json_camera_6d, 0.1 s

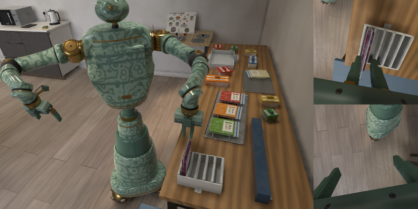R -535 66 1054, 13 59 80, 97 8 -21, 110. L 133 131 914, 2 84 54, 95 15 -27, 20. Base. Camera 1702, -6 -83 -55
{"right": {"position": [-0.535, 0.066, 1.054], "rotation": [0.184, -0.804, 0.565, 0.975, 0.076, -0.209], "gripper": 0.110}, "left": {"position": [0.133, 0.131, 0.914], "rotation": [0.306, -0.525, 0.794, 0.952, 0.147, -0.269], "gripper": 0.020}, "base": [0.000, 0.000, 0.000]}

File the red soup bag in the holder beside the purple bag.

{"right": {"position": [-0.534, 0.066, 1.053], "rotation": [0.184, -0.804, 0.566, 0.975, 0.076, -0.209], "gripper": 0.110}, "left": {"position": [0.132, 0.128, 0.912], "rotation": [0.306, -0.528, 0.793, 0.952, 0.147, -0.269], "gripper": 0.020}, "base": [0.000, 0.000, 0.000]}
